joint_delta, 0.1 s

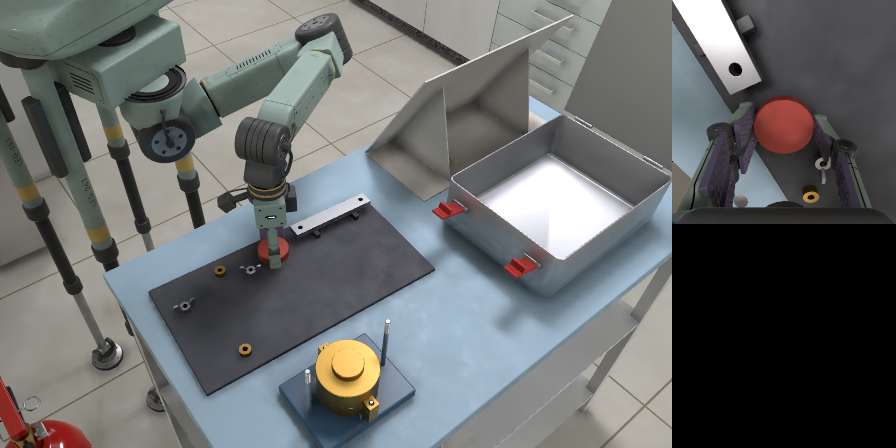R joints -59 106 71 134 65 92 61, 539 -67 25, 0 0 -100, 66 -75 0, 56. Torso joints 573. Base. Camera 1025 -643 862, -36 59 -72, 85 53 1

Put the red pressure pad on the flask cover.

R500500500500500500500490
